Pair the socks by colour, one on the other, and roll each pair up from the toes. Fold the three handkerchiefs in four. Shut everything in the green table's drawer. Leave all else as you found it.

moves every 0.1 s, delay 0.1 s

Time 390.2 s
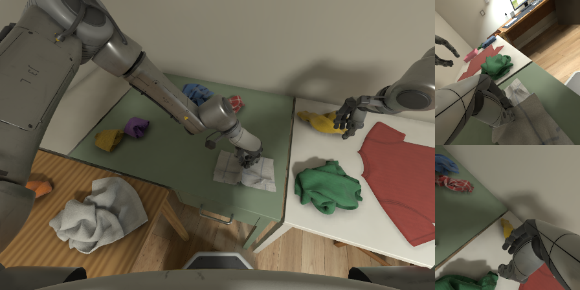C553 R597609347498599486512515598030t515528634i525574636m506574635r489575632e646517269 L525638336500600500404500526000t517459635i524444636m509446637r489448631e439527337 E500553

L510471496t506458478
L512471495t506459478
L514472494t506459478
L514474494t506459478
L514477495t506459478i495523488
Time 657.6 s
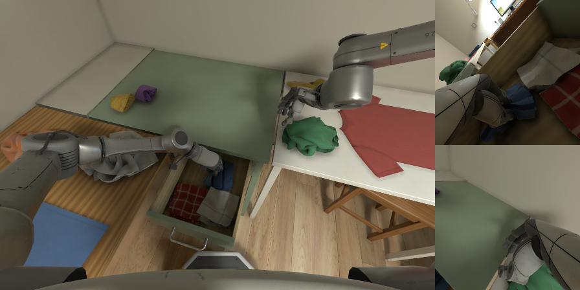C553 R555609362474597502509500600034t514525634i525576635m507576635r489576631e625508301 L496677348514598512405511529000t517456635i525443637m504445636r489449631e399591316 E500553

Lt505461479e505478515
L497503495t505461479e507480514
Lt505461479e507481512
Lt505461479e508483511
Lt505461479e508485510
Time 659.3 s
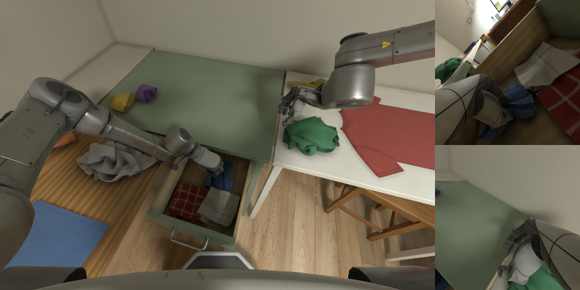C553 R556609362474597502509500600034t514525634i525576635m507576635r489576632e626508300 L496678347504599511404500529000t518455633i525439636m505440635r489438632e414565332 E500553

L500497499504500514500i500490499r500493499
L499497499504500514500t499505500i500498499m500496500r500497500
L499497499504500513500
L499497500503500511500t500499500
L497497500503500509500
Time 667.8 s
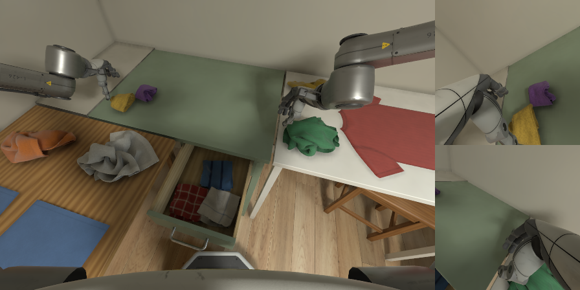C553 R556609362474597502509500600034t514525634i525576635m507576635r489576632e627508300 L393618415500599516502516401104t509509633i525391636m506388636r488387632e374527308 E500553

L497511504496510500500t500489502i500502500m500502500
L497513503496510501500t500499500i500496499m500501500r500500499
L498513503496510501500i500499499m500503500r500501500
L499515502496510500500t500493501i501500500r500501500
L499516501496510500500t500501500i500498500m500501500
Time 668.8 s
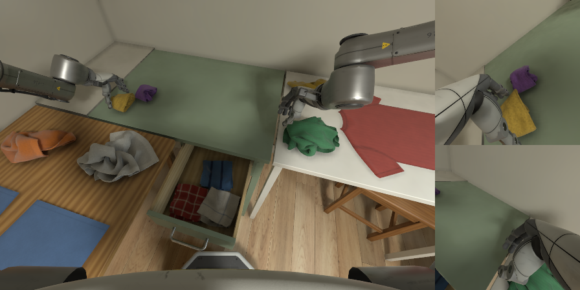C553 R556609362474597502509500600034t514525634i525576635m507576635r489576631e627508300 L391637418502600502472503404095t509506634i525396637m506392635r488391631e385539319 E500553

L501516499e505522505
L500512498e501519502
L499508498
L500505499i501495498
L501502499i501495498
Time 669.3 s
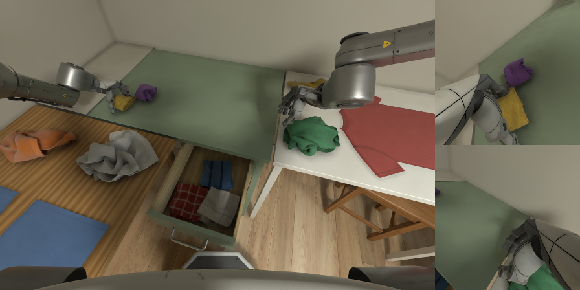C553 R556608362474597502509500600034t514525634i525576635m507576635r489576631e627508300 L391643418501600501470502405096t509506634i524394637m506392635r488391631e386546320 E500553

Li501494497
Li501494496
Li501493496
Li501495496
Li500501500
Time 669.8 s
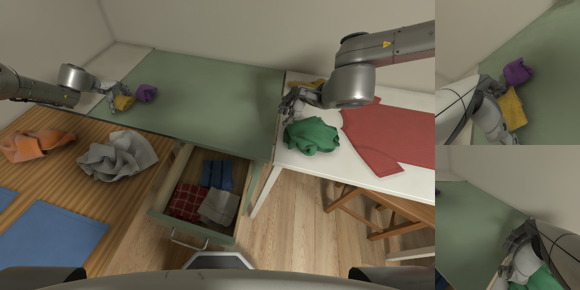C553 R556608362474597502509500600034t514525634i525576635m507576635r489576632e627508300 L391643418501600501470502405100t509506634i525388633m506392635r488391631e386546320 E500553

Li499504502
Lt500499500i499512503m500502500r500502500
Lt501495500i500513502m500506500r500506500
Lt501492500i500513501m500509500r500508500
Lt502490500i500511500m500510500r500510500
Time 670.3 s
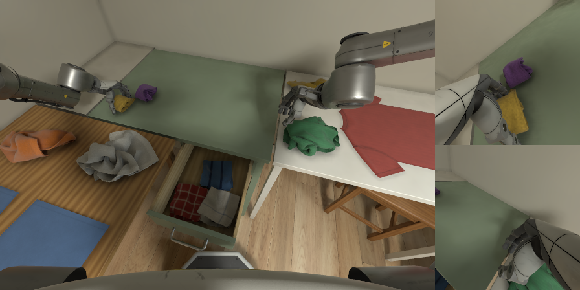C553 R556608362474597502509500600034t514525634i525576635m507576635r489576631e627508300 L391643418501600501470502405084t510500634i525402636m506398635r488397631e386546320 E500553

Lt502490500i500510500m500510500r500510500
Lt502490500i500510500m500510500r500510500
Lt502490500i500510500m500510500r500510500
Lt502490500i500511500m500511500r500511500
Lt502490500i500506500m500511500r500511500
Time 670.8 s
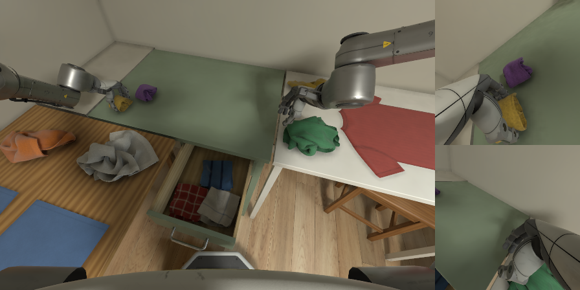C553 R556608362474597502509500600034t514525634i525576635m507576635r489576631e627508300 L391643418501600501470502405052t513485634i525419636m506415636r489414631e386546320 E500553

Lt502490500i500505500m500505500r500505500
Lt501496500m500505500r500505500
Lt501497500m500504500r500504500
Lt500499500i500503500m500501500r500505500
Lt500494499i500506499m500501499r500507500
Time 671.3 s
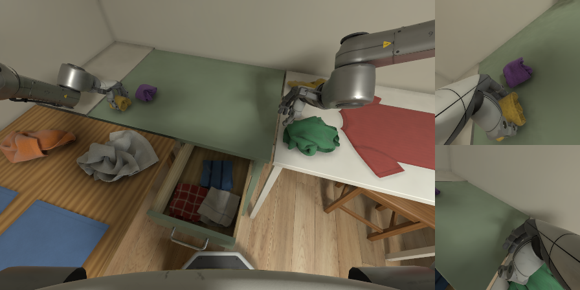C553 R556608362474597502509500600034t514525634i525576635m507576635r489576631e627508300 L391643418501600501470502405038t514477634i525424636m506423636r489423632e386546320 E500553

Lt501489498i499508498m500503499r500507500
Lt501488498i499507498m500504499
Lt500493499r500503500
Lt499498500i500502500r500503500
Lt499501500
Lt499502500r500502500
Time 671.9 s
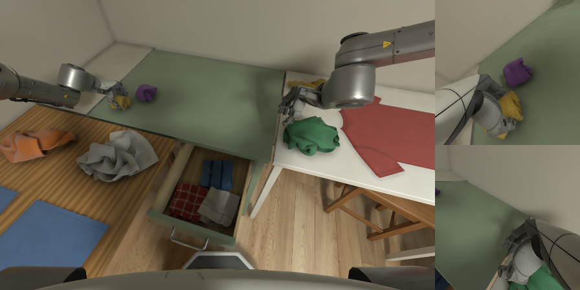C553 R556608362474597502509500600034t514525634i525576635m507576635r489576632e627508300 L391643418501600501470502405024t515469633i524431635m506427634r489432632e386546320 E500553

Li500501500r500502500
Li500500501m500500501
Lt500500501
Lt500501500
L500495498m500501500r500501499
L501491498t500499500m500502500r500502499
Re499501503 L501488499e500496500
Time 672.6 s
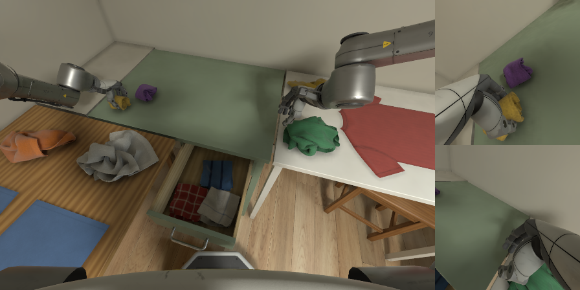C553 R556608362474597502509500600034t514525634i525576635m507576635r489576632e627508300 L391642418501600501470502405028t515473634i524431636m506427635r489434631e386544320 E500553

L502486499r500501500e500495500
L502483498i500501500e500492500
L505481497r500501500e500489500
L508480496e500485498
L510479497i500501500e502485500
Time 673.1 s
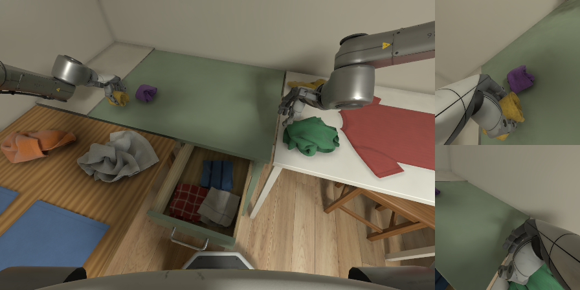C553 R556609362474597502509500600034t514525634i525576635m507576635r489576631e627508300 L393634417501600502470502405026t515472634i524431636m506428635r489435631e384538318 E500553

L511480496
L513482496500500500500r500501500
L514484496t500498500i500501499
L514487495501499500500
L515488494m500501500
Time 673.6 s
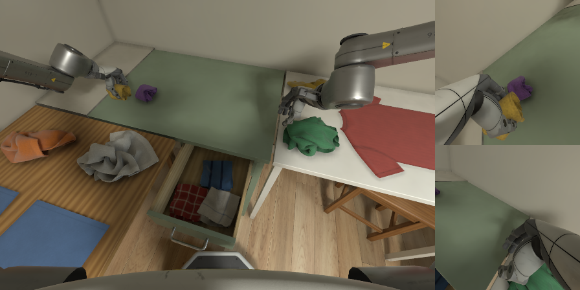C553 R556609362474597502509500600034t514525634i525576635m507576635r489576632e627508300 L400626416501600502471503404025t515472634i524432635m506428635r489435631e384529317 E500553

L517489493501499499500
L520490493501499499500
L521492492501499500500i500501500
L522493492501499500500
L519495492
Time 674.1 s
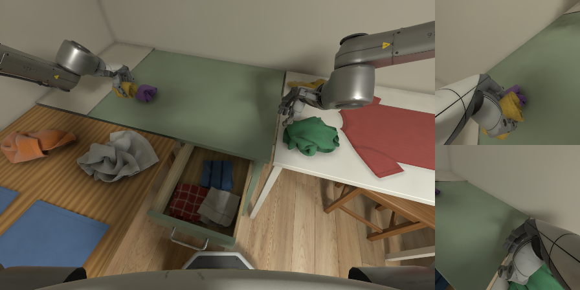C553 R556609362474597502509500600034t514525634i525576635m507576635r489576632e627508300 L410621412501600504473505404025t515472634i525432635m506429635r489435631e384522316 E500553

L511496495r500501500
hold
L500499499500499499500
hold
hold
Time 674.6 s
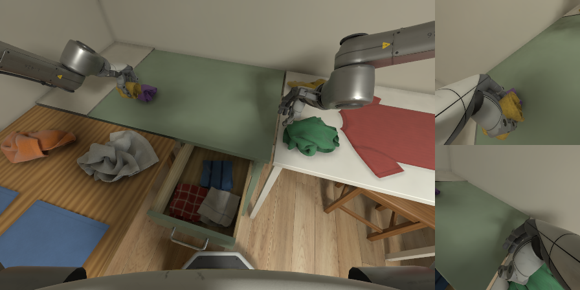C553 R556609362474597502509500600034t514525634i525576635m507576635r489576631e627508300 L413621411502600505474505404025t515472634i525432635m506429635r489436631e385521315 E500553

hold
L513499489500499501500
L525499478501498501500
L530499473501497500500
L529499473500497500500i500501500
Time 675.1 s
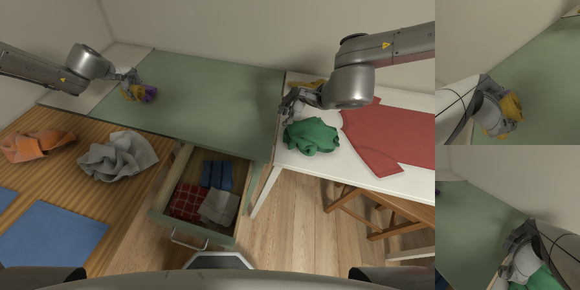C553 R556609362474597502509500600034t514525634i525576635m507576635r489576632e627508300 L421621404502600506477506403025t515472634i525432635m506429635r489436631e384517314 E500553

L529500474499497500500
L529501474499497500500e501498500
L529500474500497500500e496506499
L526500474500497500500e495508499
L526500475500497500500i500501500e495511500
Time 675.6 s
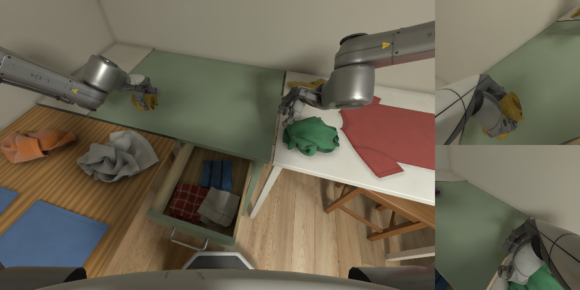C553 R556609362474597502509500600034t514525634i525576635m507576635r489576632e627508300 L436621391501600506482506402025t515472634i525432635m506429635r489436631e383516312 E500553

L526501475500497500500e495515501
L526501474500497500500t500498500e497514502
L525501475500497499500r500501500
L525502474500498499500m500501500
L525503473500498500500i500502500
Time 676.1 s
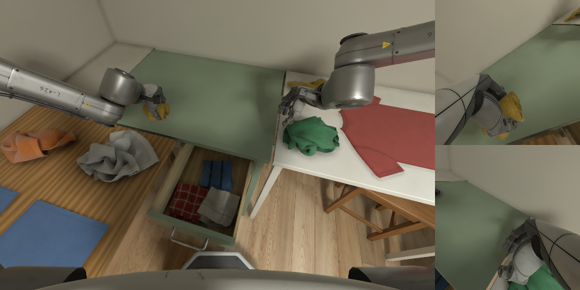C553 R556609362474597502509500600034t514525634i525576635m507576635r489576631e627508300 L449622378501600506488506401024t515471634i525432636m506429635r489436632e381522313 E500553

L526505471500497500500r500501500
L526506471500497500500t500498500e516507514
L526507470500497500500m500501500r500502500
L525508471500498500500
L524509471500498500500t500497500i500502500m500501500
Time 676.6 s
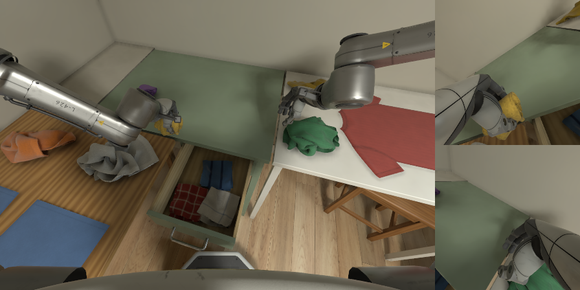C553 R556609362474597502509500600034t514525634i525576635m507576635r489576632e627508300 L463625363501600506493506400023t515471635i525433636m506431635r489437632e388527320 E500553

L523510473500497500500
L521511475500497500500m500501500r500502499e522515516
L518512478500498500500t501497499i500503499m500502500e522515514
L515512482500498500500r500502500
L511512486500497500500
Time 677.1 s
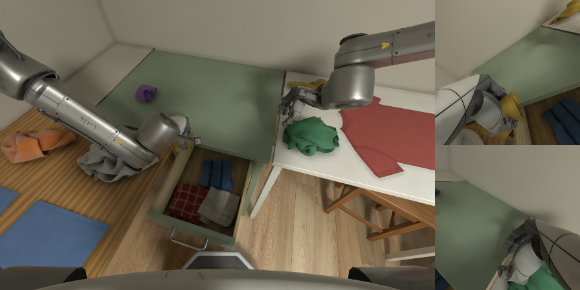C553 R555609362474597502509500600034t514525634i525576635m507576635r489576631e626508300 L473632351501600507498507400019t515469635i525435636m506432636r489439631e398535327 E500553

L508512490t500497500
L507513491501499500500
L506514492
L504516494502499500500m500501500r500501499e510517505
L504517494i500502500r500502499e511517505
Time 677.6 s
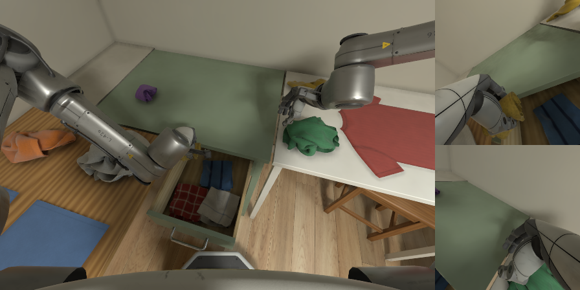C553 R556609362474597502509500600034t514525634i525576635m507576635r489576632e626508300 L477639347500600508500508400019t515469635i525435636m506433636r489439632e403544330 E500553

L504518495t501497499e509519503
L502519496501500500500i500503499e507518502
L501518497t501496499
L500511498501499500500m500501500
L500503499i499502500
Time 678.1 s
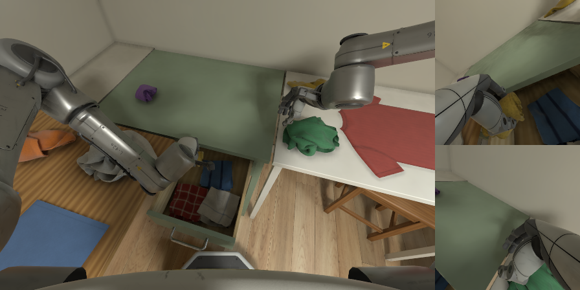C553 R556609362474597502509500600034t514525634i525576635m507576635r489576631e627508300 L479648346500599510501510401018t515469635i526436635m506433636r489440631e407553331 E500553

hold
hold
L499499499
hold
L498499499
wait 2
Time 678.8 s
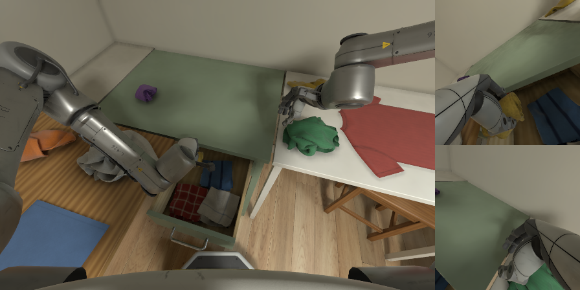C553 R556609362474597502509500600034t514525634i525576635m507576635r489576632e626508300 L478648346500599510501510401018t515469635i525436636m506434636r489440631e406553331 E500553

L499499500
hold
hold
hold
L500510499
L500521499e500523497
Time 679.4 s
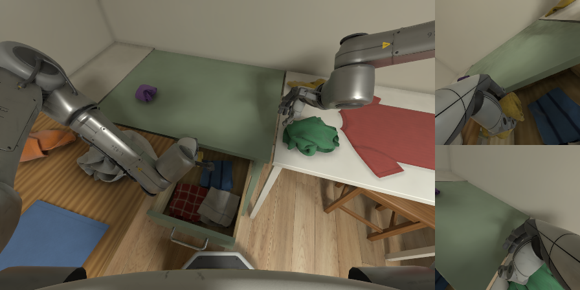C553 R555609362474597502509500600034t514525634i525576635m507576635r489576632e626508300 L478650346500599510501510401018t515469635i525436636m506434636r489440631e406554331 E500553

L500526499e495533493
L500524500e495529493
L499523500e501521496
L500521500e504516498
L500521500e504515498
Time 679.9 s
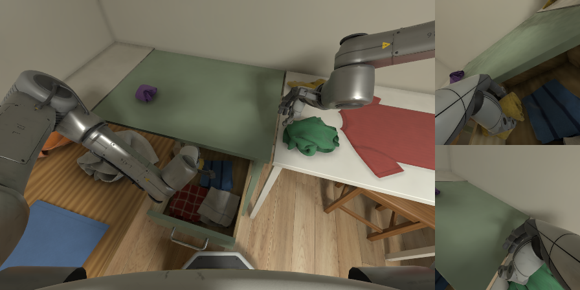C553 R556609362474597502509500600034t514525634i525576635m507576635r489576632e627508300 L479663346500599510501510401018t515469635i525436636m506434636r489440631e406567329 E500553

L500520500e504514498
L499519501e503514497
L499517501e503513497
L499515500e503510498
L498513500
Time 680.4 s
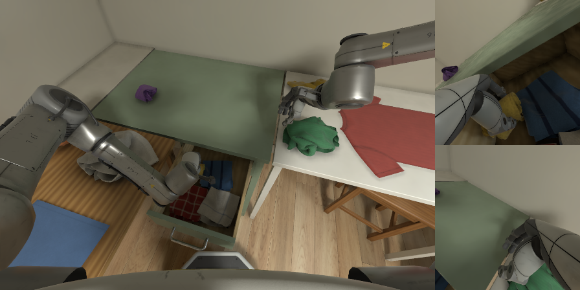C553 R556609362474597502509500600034t514525634i525576635m507576635r489576631e627508300 L479673347500599510501510401018t515469635i525436636m506434636r489440631e408574327 E500553

L499511500
L500509499e497513494
L500507499e494514492
L499506499e494512493
hold
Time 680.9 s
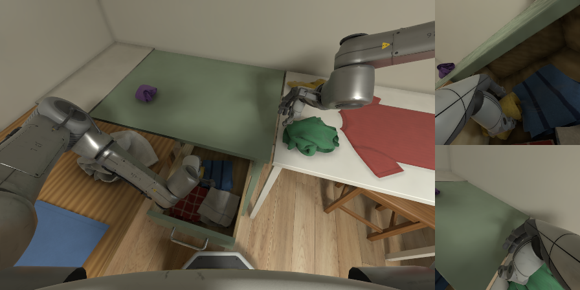C553 R556609362474597502508500600034t514525634i525576635m507576635r489576631e626508300 L478679347500599510501510401018t515469635i525436636m506434636r489440631e407581324 E500553

hold
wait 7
Lr500501500
Lt500501500i500496500m500496500r500495501
Lt498512501i501483501m501484501r500481502
Lt497521500i500474500m500477500r500469500
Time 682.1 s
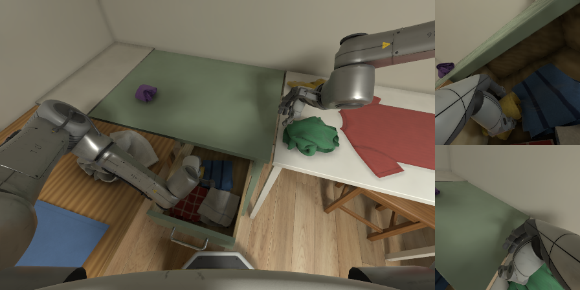C553 R556609362474597502509500600034t514525634i525576635m507576635r489576632e626508300 L478679347500599510501510401028t515473635i525429637m506427636r488432633e407581324 E500553

Lt497520499i500477499m500483500r500477499
Lm500488499
Lt499505499r500494499
Lt500501500
hold
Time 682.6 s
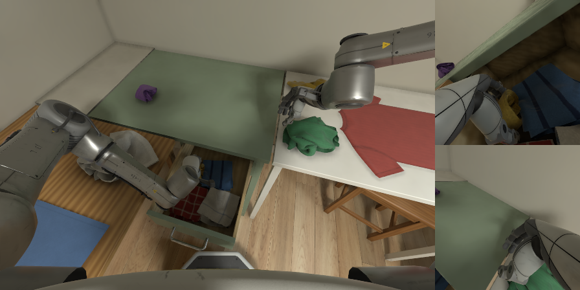C553 R556609362474597502509500600034t514525634i525576635m507576635r489576632e626508300 L478679347500599510501510401069t512492634i525406636m507407636r488406631e407581324 E500553

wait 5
L500498500
hold
hold
L499498499
hold
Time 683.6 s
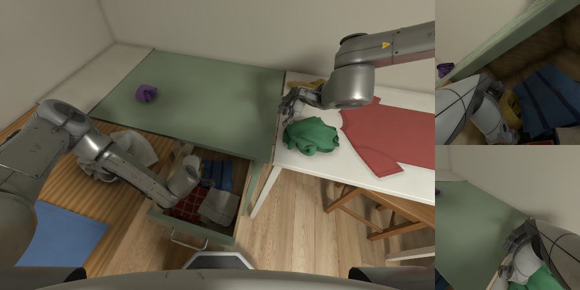C553 R555609362474597502509500600034t514525634i525576635m507576635r489576631e626508300 L478678347500599510501510401069t512492634i525406636m507406636r488406631e406581324 E500553

hold
L500498499
hold
L500498500
hold
L499498500
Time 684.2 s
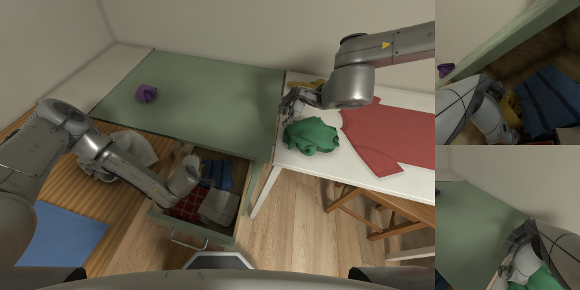C553 R555609362474597502509500600034t514525634i525576635m507576635r489576631e626508300 L478678347500599510501510401069t512492634i525406636m507406636r488406631e406580324 E500553

L499498499
hold
L500499499
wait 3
L500497499
L500493499
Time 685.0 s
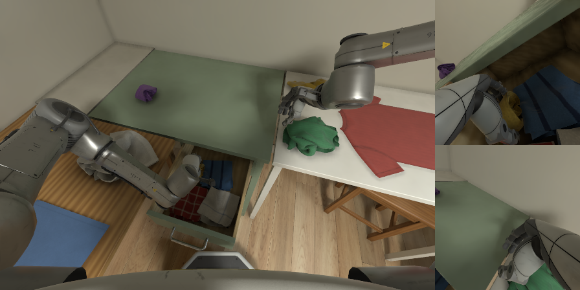C553 R556609362474597502509500600034t514525634i525576635m507576635r489576632e626508300 L478677347500599510501510401069t512492634i525406636m507406636r488406631e406580324 E500553

L499489499
L499485500
L500481500e498486504
L500478499e497483505
L499472498499500500500e495479505
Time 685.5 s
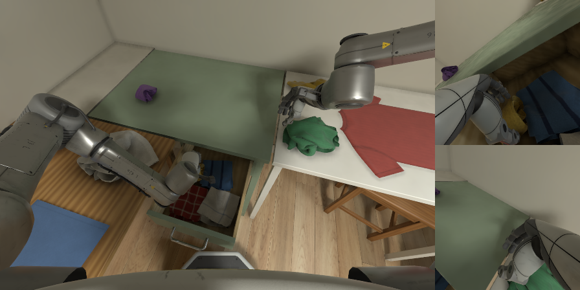C553 R556609362474597502509500600034t514525634i525576635m507576635r489576632e627508300 L479670347500599511501511401069t512492634i525406636m507406636r488406631e405575326 E500553

L498465498498500500500e492475504
L498459497498500500500e491469504
L498457497498500500500e492466504
L498459499497501500500e493465503
L498463501497502500500e492467501
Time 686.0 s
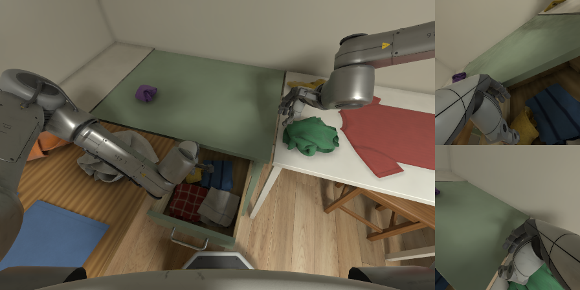C553 R556609362474597502508500600034t514525634i525576635m507576635r489576631e626508300 L478650346501600507501507400069t512492634i525406636m507406636r488406631e400558328 E500553

L496467503498503500500e489469498
L495471504498503500500
L497481503
hold
L499499499
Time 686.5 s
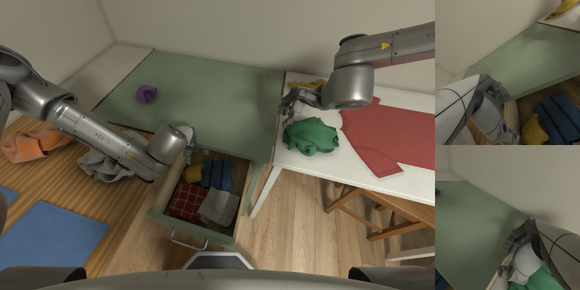C553 R556609362474597502509500600034t514525634i525576635m507576635r489576632e627508300 L477637348501600504497504400069t512492634i525406636m507406636r488406631e396548327 E500553

L499500499
hold
hold
L491492510500501500500t499504500i500496500m500496500r500496500
L483485522500502500500t499507500i500493500m500493500r500493500
L479482526500503500500t498510500i500490500m500490500r500490500e481475488
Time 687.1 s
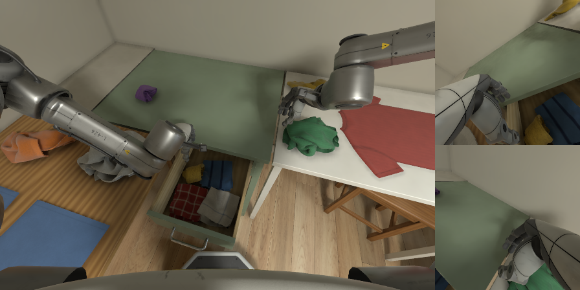C553 R555609362474597502509500600034t514525634i525576635m507576635r489576631e626508300 L473634352501600503496503400077t511496634i525402636m507402636r488402631e392544324 E500553

L479483526501503500500t498510500i499490500m500489500r500490500e483478488
L479484526501503500500t498510499i499490500m500489500r500491500e484479488
L480484526501503500500t499507499i500495500m500492500r500492500
L480485526501503500500i500496500
L480487526500503500500
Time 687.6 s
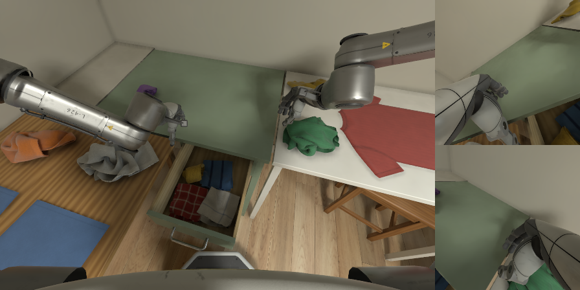C553 R556609362474597502509500600034t514525634i525576635m507576635r489576632e627508300 L462626367501600504490504401104t509509633i525389635m507388636r488387632e384533318 E500553

L480489527501503500500
L480491526501503500500
L480493526501503500500e496493495
L480495526501503499500e498495497
L480497526501503499500e500497499
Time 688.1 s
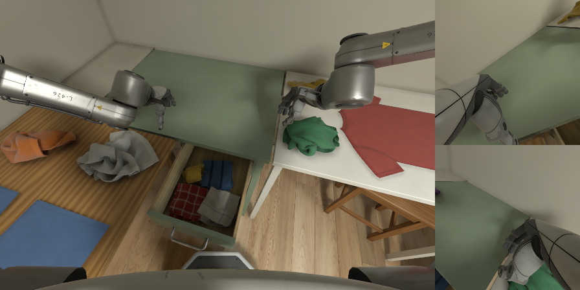C553 R556609362474597502509500600034t514525634i525576635m507576635r489576631e627508300 L452622382501600505484505401104t509510633i525388635m507387636r488387632e380528314 E500553

L480499526500503500500e500499500
L480499526500503500500e503499502
L481499526501502500500
L481499526501502500500
L481499526501503500500
